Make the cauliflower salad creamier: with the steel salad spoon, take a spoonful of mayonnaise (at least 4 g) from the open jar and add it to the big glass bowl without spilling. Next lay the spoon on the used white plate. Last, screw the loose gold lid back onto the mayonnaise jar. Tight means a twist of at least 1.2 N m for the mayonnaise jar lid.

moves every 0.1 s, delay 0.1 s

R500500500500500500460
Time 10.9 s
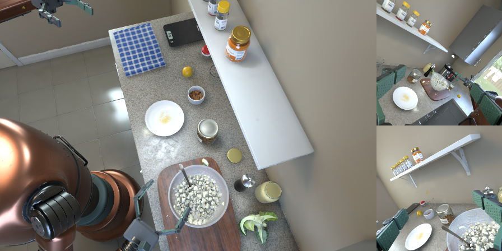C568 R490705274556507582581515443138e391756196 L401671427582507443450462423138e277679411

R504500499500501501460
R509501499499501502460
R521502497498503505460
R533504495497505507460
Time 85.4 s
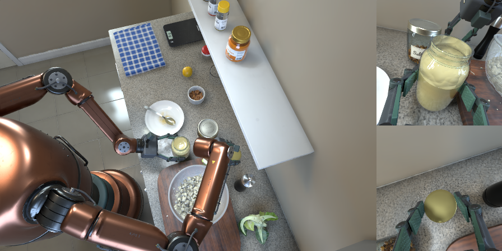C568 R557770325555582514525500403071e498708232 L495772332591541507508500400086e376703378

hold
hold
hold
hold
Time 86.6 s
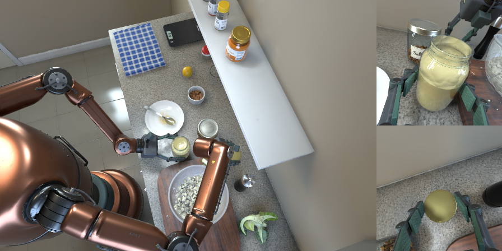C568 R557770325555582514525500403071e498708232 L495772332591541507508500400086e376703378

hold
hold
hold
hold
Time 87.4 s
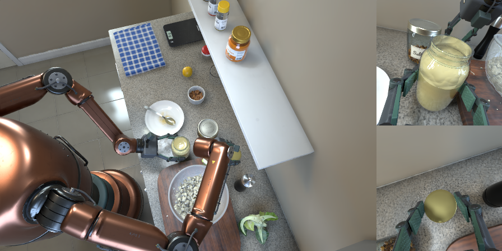C568 R557770325555582514525500403071e498708232 L495772332591541507508500400086e377703378

hold
hold
hold
hold
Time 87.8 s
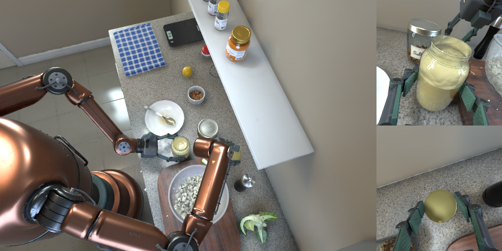C568 R557770325555582514525500403071e498708232 L495772332591541507508500400086e376703378

hold
hold
hold
hold
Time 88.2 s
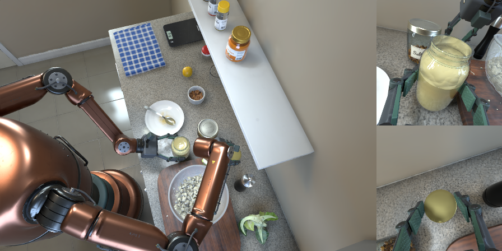C568 R557770325555582514525500403071e498708232 L495772332591541507508500400086e376703378

hold
hold
hold
R496495500500498500500
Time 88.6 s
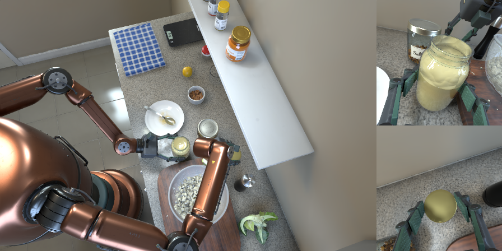C568 R557770325555582514525500403071e498708232 L495772332591541507508500400086e376703378

R490489499500496500500
R481479498500491500500
R472471498500487500500
R465463497500483500500
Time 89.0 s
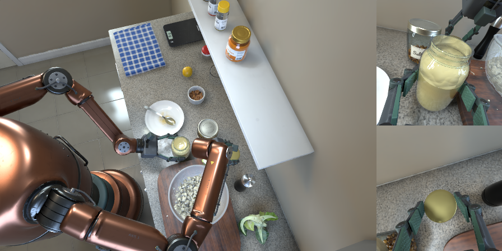C568 R554767325555582517530500404071e498705229 L495772332591541507508500400086e376703378

R459458497500481500500e492460471
R454457500500480500500e491461472
R450460503500479501500
R447467508500479501500
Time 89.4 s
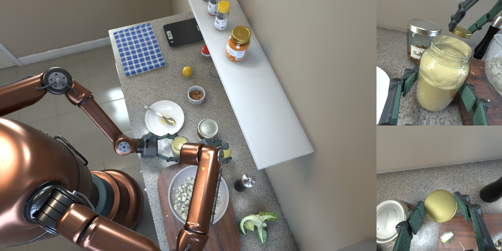C568 R540752324550581529550500413071e495692219 L495772332591541507508500400086e376703378

R444473512500479501500
R441480514500479500500
R439486514500479500500
R440492511500481501500
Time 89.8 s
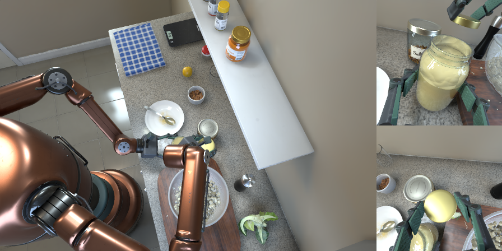C568 R520742328541582541570500429071e493687214 L495772332591541507508500400086e376703378

R444497508500483501500
R455503505500486501500
R466507503500489501500e500501499
R480509501
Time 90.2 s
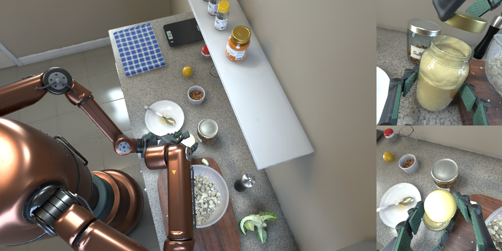C568 R500740331531582548584500446071e492688213 L495772332591541507508500400086e376703378

R490508500500497500500
hold
R499502500
hold
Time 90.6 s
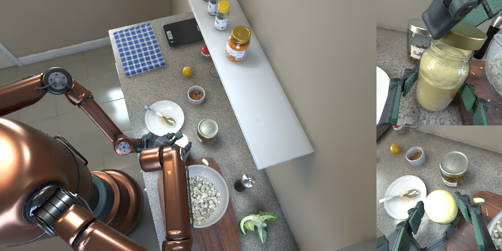C568 R495743332528582550587500451071e492688213 L495772332591541507508500400086e376703378

hold
hold
hold
hold
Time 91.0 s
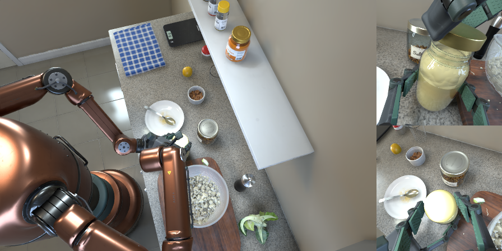C568 R495743332528582550587500451071e492688213 L495772332591541507508500400086e376703378

hold
hold
hold
hold
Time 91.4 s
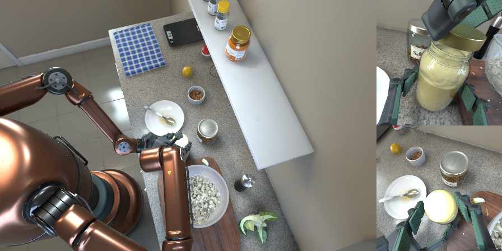C568 R495743332528582550587500451071e492688213 L495772332591541507508500400086e376703378

hold
hold
hold
hold
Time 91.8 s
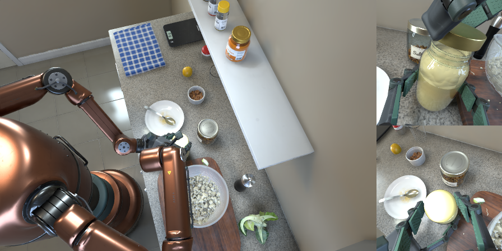C568 R495743332528582550587500451071e492688213 L495772332591541507508500400086e376703378

hold
hold
hold
hold
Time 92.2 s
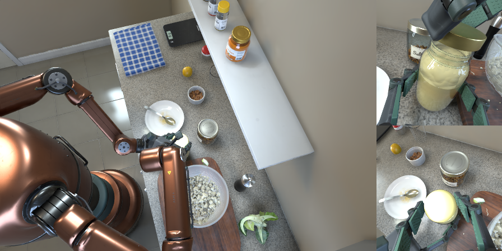C568 R495743332528582550587500451071e492688213 L495772332591541507508500400086e376703378

hold
hold
hold
hold
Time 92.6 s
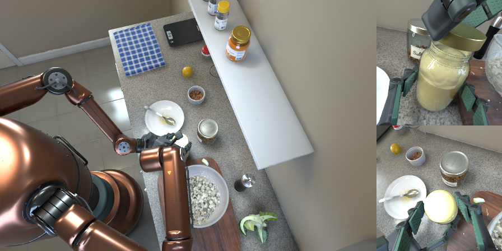C568 R495743332528582550587500451071e492688213 L495772332591541507508500400086e376703378

hold
hold
hold
hold
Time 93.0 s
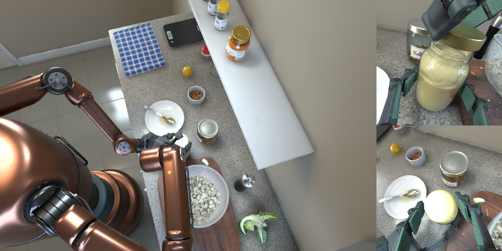C568 R495743332528582550587500451071e492688213 L495772332591541507508500400086e376703378

hold
hold
hold
hold
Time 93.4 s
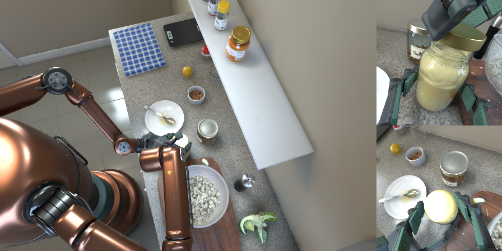C568 R495743332528582550587500451071e492688213 L495772332591541507508500400086e376703378

hold
hold
hold
hold
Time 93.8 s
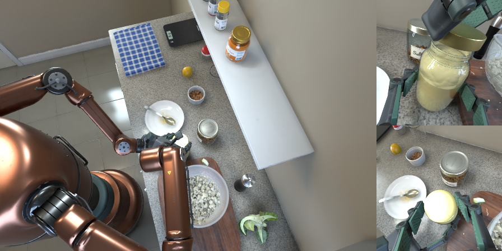C568 R495743332528582550587500451071e492688213 L495772332591541507508500400086e376703378

hold
hold
hold
hold
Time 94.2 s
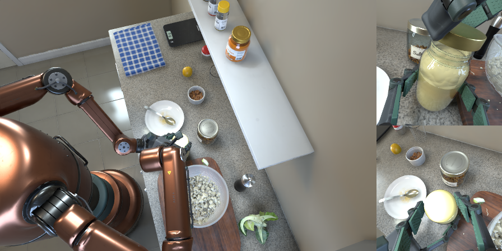C568 R495743332528582550587500451071e492688213 L495772332591541507508500400086e376703378

hold
hold
hold
hold
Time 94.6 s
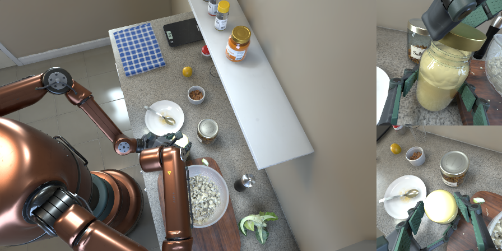C568 R495743332528582550587500451071e492688213 L495772332591541507508500400086e376703378

hold
hold
hold
hold
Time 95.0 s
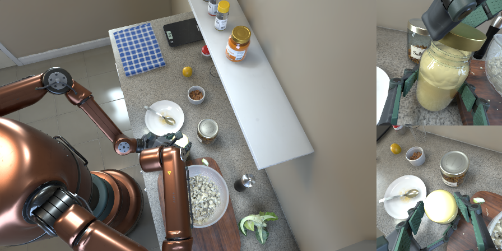C568 R495743332528582550587500451071e492688213 L495772332591541507508500400086e376703378

hold
hold
hold
hold
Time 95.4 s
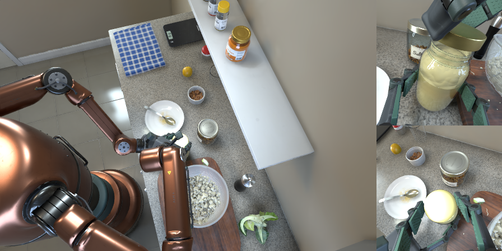C568 R495743332528582550587500451071e492688213 L495772332591541507508500400086e376703378

hold
hold
hold
hold
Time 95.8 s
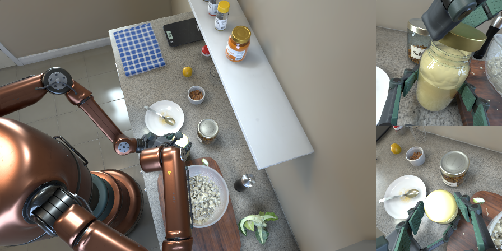C568 R495743332528582550587500451071e492688213 L495772332591541507508500400086e376703378

hold
hold
hold
hold
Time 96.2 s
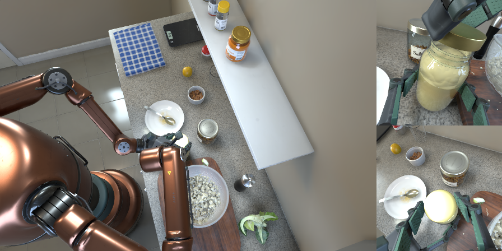C568 R495743332528582550587500451071e492688213 L495772332591541507508500400086e376703378

hold
hold
hold
hold
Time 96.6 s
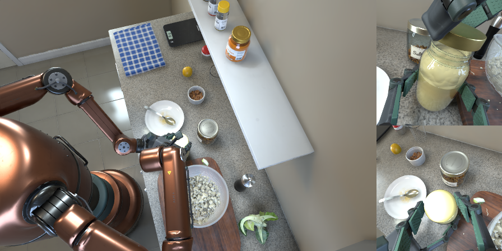C568 R495743332528582550587500451071e492688213 L495772332591541507508500400086e376703378

hold
hold
hold
hold
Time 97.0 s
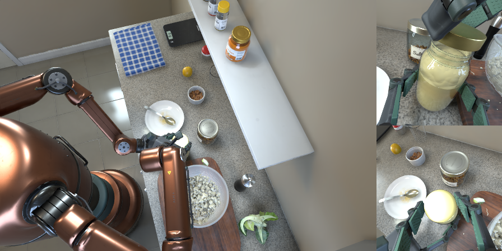C568 R495743332528582550587500451071e492688213 L495772332591541507508500400086e376703378

hold
hold
R500501500
R500502500
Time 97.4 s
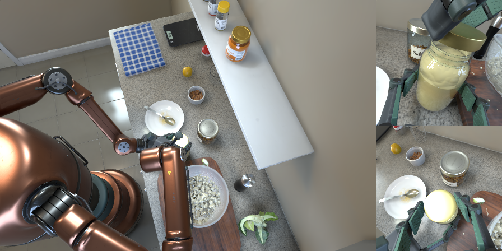C568 R495743332528582550587500451071e492688213 L495772332591541507508500400086e376703378

R500504500
R499506500
R499508500
R499509500
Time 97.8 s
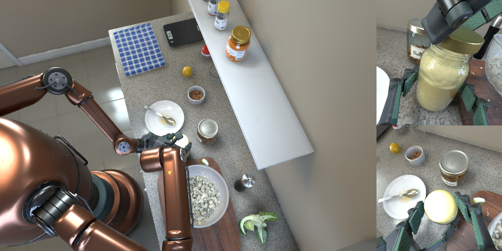C568 R495745332528582550587500451071e492688213 L495772332591541507508500400086e376703378

R500508500
R499506500
R499504500
R499503500
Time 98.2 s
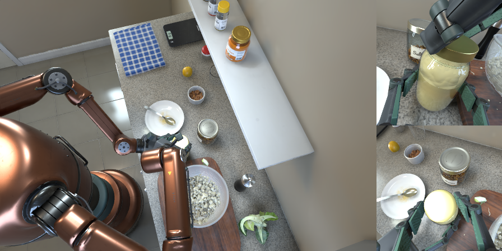C568 R495748332528582550587500451071e492690213 L495772332591541507508500400086e376703378

R499502500500504500500
R499501500500508500500
R499500501500514500500
R499500501500518500500
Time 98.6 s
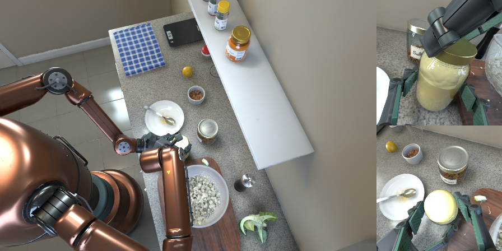C568 R495749332530582549585500447071e493689215 L495772332591541507508500400086e376703378

R500500501500522501500
R500500501500523501500
R500500500500523500500
R499500500500522500500
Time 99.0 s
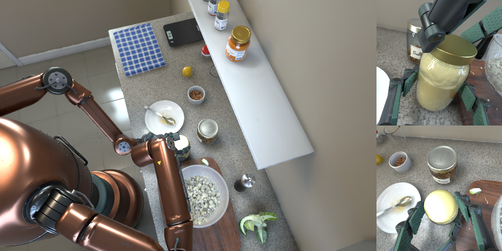C568 R495749332541582539569500428071e498690224 L495772332591541507508500400086e376703378

R499500501500522500500
R499500501500521500500
R499500501500518500500e506520532
R500500500500514500517
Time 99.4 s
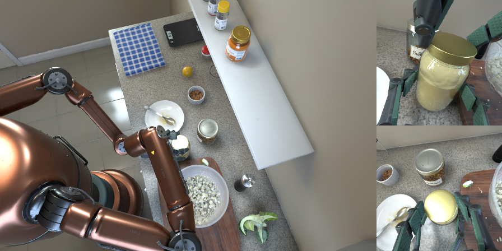C568 R495749332552582525544500410071e502703240 L495772332591541507508500400086e376703378

R500500500e502502514
hold
hold
R499500500500500500500
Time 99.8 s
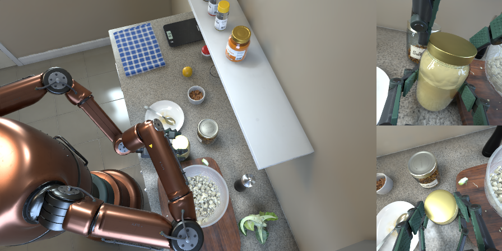C568 R495749332554582520535500406071e502704243 L495772332591541507508500400086e376703378

hold
hold
hold
hold
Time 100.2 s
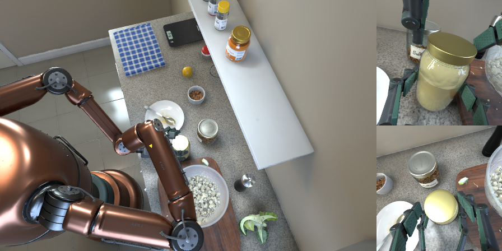C568 R495749332554582520535500406088e502704243 L495772332591541507508500400086e376703378

R500500501498498503500
R500501501496496506500
R500501500493493511500
R500502500492490514500
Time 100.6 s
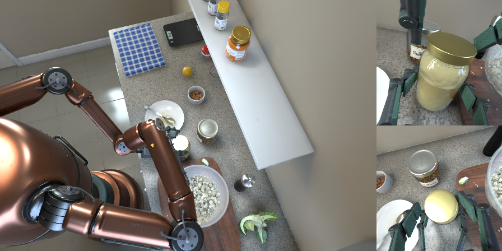C568 R495749332551584520537499407088e502703243 L495772332591541507508500400086e376703378

R500502500491488516500
R500503500490488517500
R500504500489488517500
R500503501490488517500
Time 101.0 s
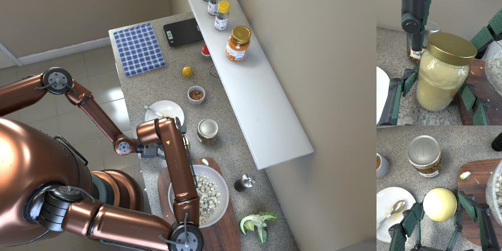C568 R495750332532594515550497413088e502701241 L495772332591541507508500400086e376703378

R500503501490488516500
R500502500490489516500e503499512
R500502500491491513500e503495513
R500501500494492510500
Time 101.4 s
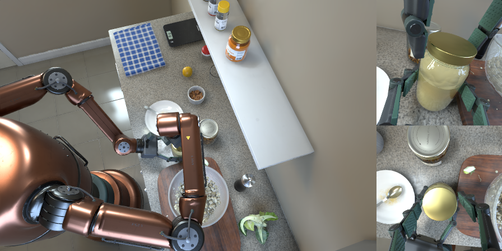C568 R495751332510599506563498422088e503702244 L495772332591541507508500400086e376703378

R499501500497488505500
R499501499498482502500
R500500500499473500500
R500499500500465500500
